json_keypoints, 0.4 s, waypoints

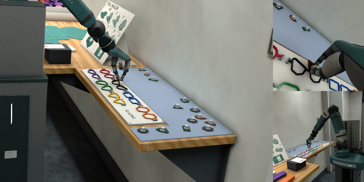R -18 -479 51, -1 -4 -100, -19 -98 5, 2, tips 15 34 125, 16 57 126, 6 45 64. Base. Camera -1800 203 653, 87 -37 -33, -36 -93 11
{"arm": {"points": [-16.8, -473.5, 171.3, -16.1, -467.8, 50.9, -20.3, -489.6, 51.9], "thumb": [15.1, 33.9, 124.8], "index": [15.8, 57.4, 125.7], "middle": [6.3, 44.8, 63.6]}, "base": [0.0, 0.0, 0.000]}

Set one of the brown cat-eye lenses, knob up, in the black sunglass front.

{"arm": {"points": [-17.9, -473.5, 171.3, -17.1, -469.0, 51.0, -20.9, -488.6, 51.9], "thumb": [16.0, 44.0, 121.7], "index": [17.1, 48.3, 122.7], "middle": [6.3, 44.2, 64.0]}, "base": [29.6, 0.0, 0.000]}
